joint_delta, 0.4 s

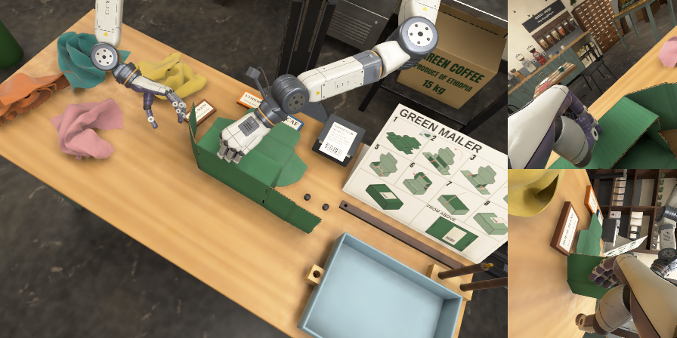R joints 75 81 -114 77 -8 58 0, 479 -457 87, 71 27 -65, -34 94 1, 58, tips 15 11 124, 21 83 125, 4 83 125, -12 84 121, -27 86 109. L joints 72 -10 -89 56 52 -30 32, 608 -281 157, 13 -31 -94, -63 70 -32, 0, tips 21 -44 80, 19 -40 122, 6 -43 74, -10 -41 66, -22 -39 60. Torso joints 744. Base. Camera 997 -247 884, -43 5 -90, -3 100 7

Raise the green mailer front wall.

R499496500493501503501501t500500500i500500500m500500500r500501500l500501500 L491494493484505505491500t500500500i501504497m500500500r500500500l500500500 B500500500
